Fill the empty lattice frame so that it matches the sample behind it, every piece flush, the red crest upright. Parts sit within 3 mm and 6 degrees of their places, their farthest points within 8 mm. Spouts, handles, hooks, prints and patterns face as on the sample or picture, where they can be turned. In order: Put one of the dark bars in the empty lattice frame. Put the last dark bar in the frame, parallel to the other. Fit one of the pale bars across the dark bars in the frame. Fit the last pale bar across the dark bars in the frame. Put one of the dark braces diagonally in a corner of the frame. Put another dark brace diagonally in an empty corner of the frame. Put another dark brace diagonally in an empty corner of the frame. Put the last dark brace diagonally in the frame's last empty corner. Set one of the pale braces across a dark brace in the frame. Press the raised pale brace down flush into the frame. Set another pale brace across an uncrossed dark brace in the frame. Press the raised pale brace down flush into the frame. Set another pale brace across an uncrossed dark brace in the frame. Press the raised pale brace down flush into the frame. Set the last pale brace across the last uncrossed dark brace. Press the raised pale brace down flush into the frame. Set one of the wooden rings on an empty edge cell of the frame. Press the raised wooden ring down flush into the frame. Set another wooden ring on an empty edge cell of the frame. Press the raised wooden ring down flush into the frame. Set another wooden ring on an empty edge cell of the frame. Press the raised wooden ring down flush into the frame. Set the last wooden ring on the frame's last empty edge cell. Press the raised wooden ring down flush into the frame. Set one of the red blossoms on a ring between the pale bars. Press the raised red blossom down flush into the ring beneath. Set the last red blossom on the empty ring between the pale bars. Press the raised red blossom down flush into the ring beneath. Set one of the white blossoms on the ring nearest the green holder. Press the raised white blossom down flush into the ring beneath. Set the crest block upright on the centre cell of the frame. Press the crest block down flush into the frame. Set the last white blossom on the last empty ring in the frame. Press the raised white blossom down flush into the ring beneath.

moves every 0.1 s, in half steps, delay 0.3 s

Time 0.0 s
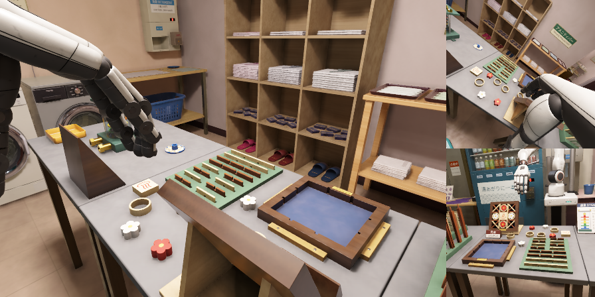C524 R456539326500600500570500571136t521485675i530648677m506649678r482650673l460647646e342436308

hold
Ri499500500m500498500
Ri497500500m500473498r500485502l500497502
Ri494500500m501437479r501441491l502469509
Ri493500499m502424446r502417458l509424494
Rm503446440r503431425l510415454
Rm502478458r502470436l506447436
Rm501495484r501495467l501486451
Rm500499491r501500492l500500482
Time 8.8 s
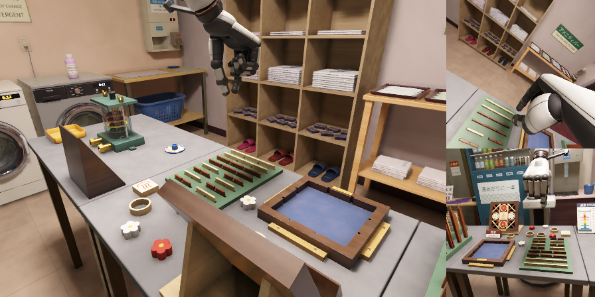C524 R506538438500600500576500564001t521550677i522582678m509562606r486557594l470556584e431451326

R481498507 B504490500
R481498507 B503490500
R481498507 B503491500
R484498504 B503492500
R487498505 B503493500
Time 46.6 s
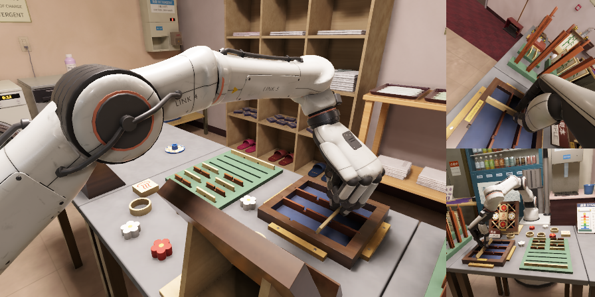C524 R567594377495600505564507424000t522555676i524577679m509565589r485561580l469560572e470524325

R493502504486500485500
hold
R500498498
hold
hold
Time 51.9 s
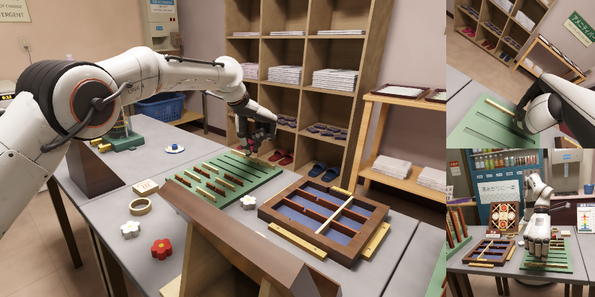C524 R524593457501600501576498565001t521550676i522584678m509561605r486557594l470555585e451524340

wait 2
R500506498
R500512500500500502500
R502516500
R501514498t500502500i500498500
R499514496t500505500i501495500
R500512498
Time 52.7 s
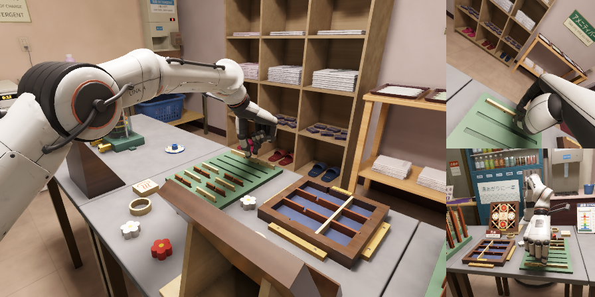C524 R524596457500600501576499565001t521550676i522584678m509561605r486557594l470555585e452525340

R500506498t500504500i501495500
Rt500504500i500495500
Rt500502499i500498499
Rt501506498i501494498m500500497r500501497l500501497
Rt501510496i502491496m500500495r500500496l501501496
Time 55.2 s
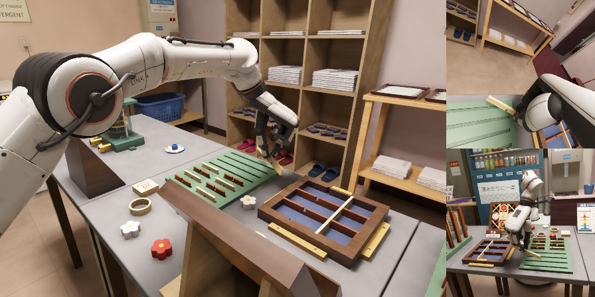C524 R536586432490599500599510512000t521555676i523578678m509564589r485561579l469560572e454521336

R528502439498536509500
R528502438498536509500
R526502440500536508500
R526498440500538508500
R528498438500536508500
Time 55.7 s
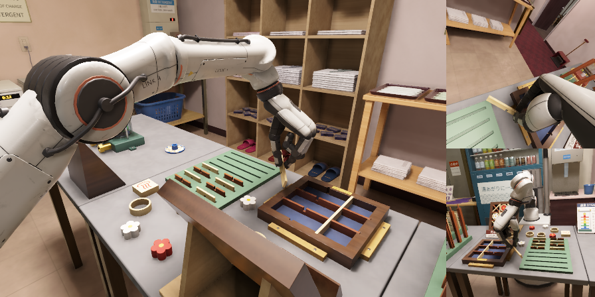C524 R544586415482598505595518475000t521555676i523578678m509564589r485561579l469560572e460522333

R526500438500536508500
R526500440501536506500
R526500440501536506500
R523502443502534508500
R519506450501530506500
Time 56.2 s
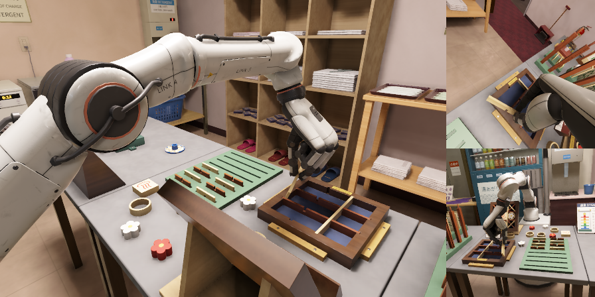C524 R551586400479597514580525445000t521555676i523578678m509564589r485561579l469560572e465523329

R515516461501522504500
R510522473500514502500
R504524484500508502500
R499522494
R500514498
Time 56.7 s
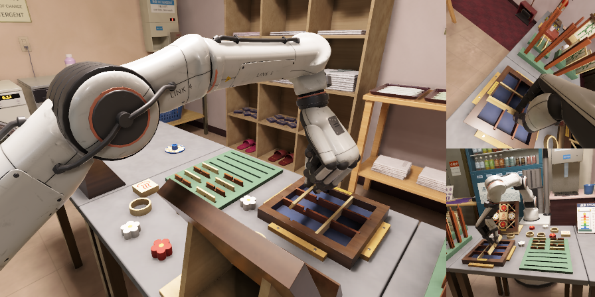C524 R557589389479595522563530428000t521555676i523578678m509564589r485561579l469560572e469524325

hold
R498498499
hold
hold
hold
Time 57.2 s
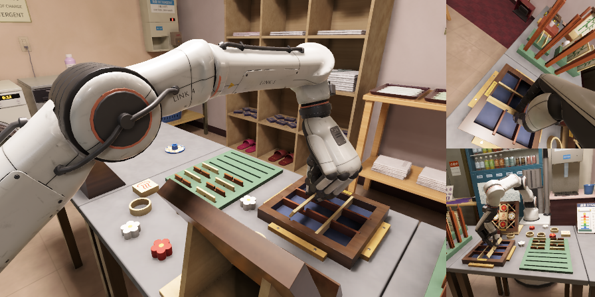C524 R557593388479595522562530427000t521555676i523578678m509564589r485561579l469560572e469524325

hold
R498498500497500497500
R496496501496500493500
R496496501496500493500
R498498500496500493500
hold
R498502499498500499500
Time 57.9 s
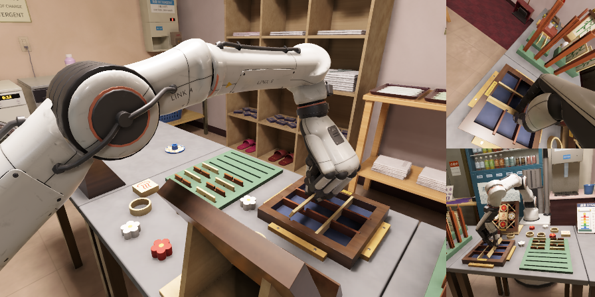C524 R556593388481596520562528427000t521555676i523578678m509564589r485561579l469560572e468523326

R499502496
R501504496
R503504495500500498500
R501502496497500497500
R496500501489500488500
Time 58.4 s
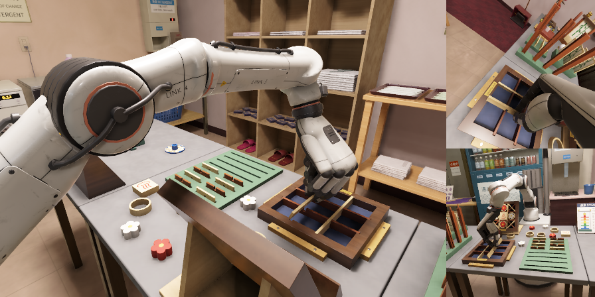C524 R556593388484597518563524426000t521555676i523578678m509564589r485561579l469560572e467522326

R491500506481500480500
R488500509476500477500
R488500509476500477500
R488502509476500477500
R490502509478500479500
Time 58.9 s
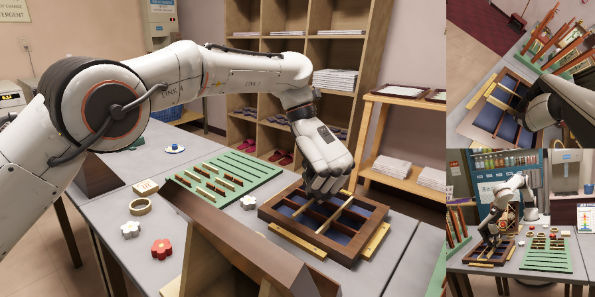C524 R556594388494600508565510425000t521555676i523578678m509564589r485561579l469560572e464523330

R493502504486500487500
R498500500495500495500
hold
hold
hold
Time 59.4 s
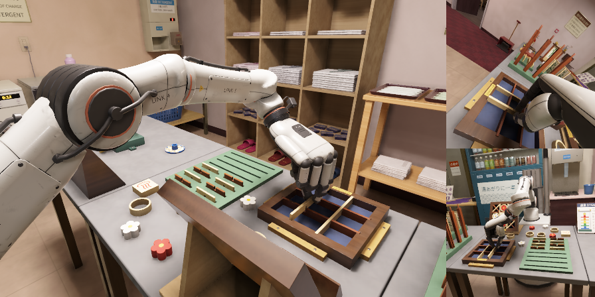C524 R555595390511599492565486425000t521555676i523578678m509564589r485561579l469560572e460525335

R499508496t501516495i503483494m500499501r500499501l501499501
R499516496t503526490i505473488
R498520499t503529488i506471486r500500501
R498518499t503529488i505471486r500501499
R500510498m500501499
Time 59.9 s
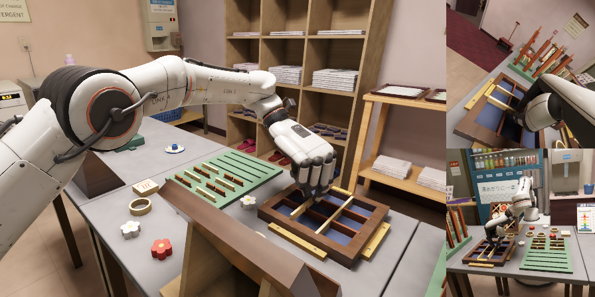C524 R555595390511599491564486425000t521556676i523577678m509564589r485561579l469559572e461525335

R500504498l500501499
Rt503529488
hold
hold
R500500498t503523491i504476490
R500498498t502516495i503484494
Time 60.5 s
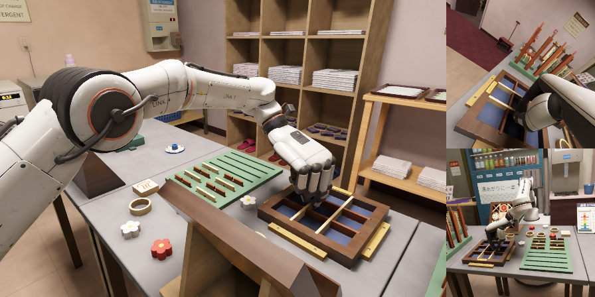C524 R555599390511599491564486425000t521556676i524577678m509564589r486561579l468560572e461526335

R500498498t501506498i501494498
R500496498t500499500i499500500
Ri499501500
R500494498t500499500i500501500
R500484498t500499499i500502499
R498472499t500498499i500502499
R493458504502492500500i500502499
R483452508502484500500i500502500m500500501r500500501l500500501
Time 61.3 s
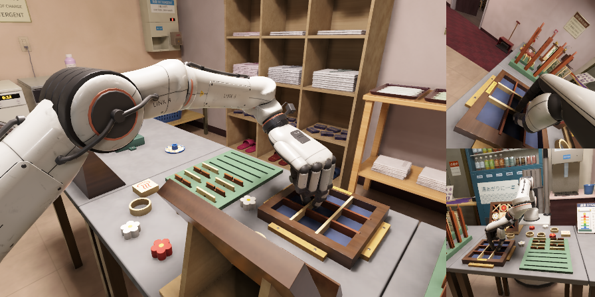C524 R555597390511599491564486425000t521553676i523579678m509564589r486561579l468560572e461526335

R471464515500474502500t500498501i499502501m500501505r500499502l500499502
R462486522501466504500m500498509r500497509l501497507
R461496524503464503500m499498511r500498506l502497509
R460496522503462503500r500496506l501499505
R459496525502462501500r500498505l500500504
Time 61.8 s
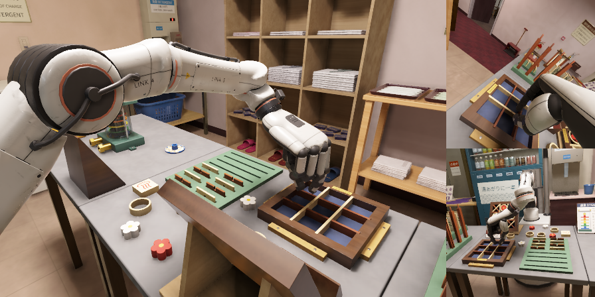C524 R550589394511599493577487438001t521551676i523583678m509564594r486559583l468558575e454516331

R459498525502462501500i500501500m500500503
R459498525503462503500m500500503r500500503
R460498522503462503500r500501502l501499501
R460496522503464503500m500500502r500501502l501499501
R461496524501462504500l501499501
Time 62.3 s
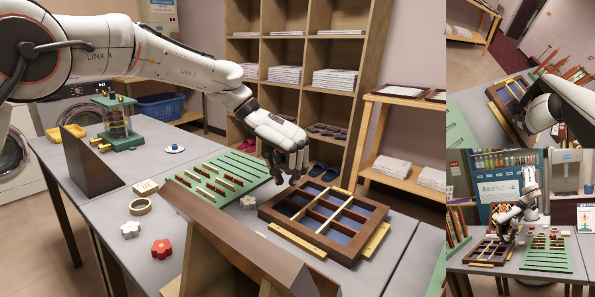C524 R539589401510599498595490469001t521550676i523583678m509562604r486556591l469557583e445505323

R461496526501462504500l501500501
R461498524501462504500
R461498524501462504500l500500501
R463496524501464504500
R463496524501462506500
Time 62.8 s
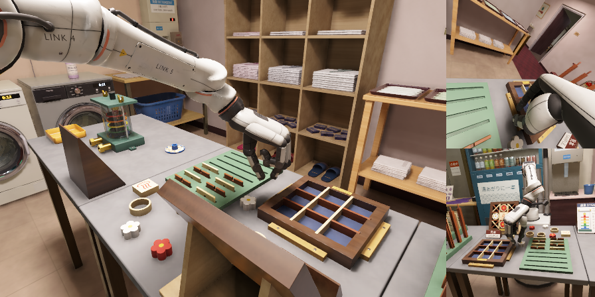C524 R528589408507600501600493504001t521550676i523584678m509562606r486557593l470556584e439499316

R461498524501462506500
R463498524501462504500
R461496526501462504500
R465498523501464504500
R466498523500466502500
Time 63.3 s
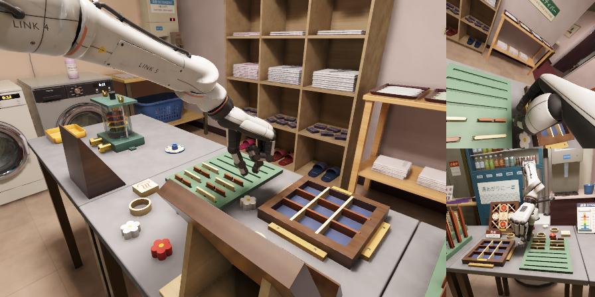C524 R517589416503600502592496539001t521550676i523584678m509562606r486557594l470556585e436496311

R471504517499472502500
R479512514499480504500
R489522507501488504500
R496522501
R499512496
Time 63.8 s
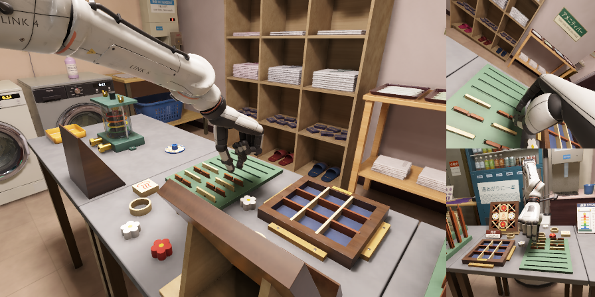C524 R508590422501600500577499563001t521550676i523584678m509562606r486557594l470556585e435496311

hold
R501498498
hold
hold
hold
